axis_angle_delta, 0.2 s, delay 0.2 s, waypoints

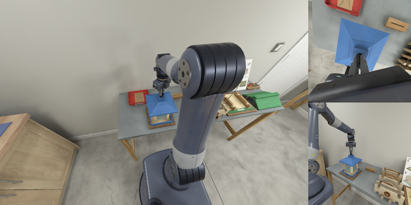R 477 -9 275, 0 0 -100, 53 -85 0, 8. Base. Head -12 50. Camera 16 137 756, 63 -13 -77, -21 -98 0

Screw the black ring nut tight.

position: 0.0 0.0 0.0; rotation: 0.00 0.00 1.00 6.1; gripper: 5.1
base: 0.0 0.0 0.0
head: -0.1 -0.1
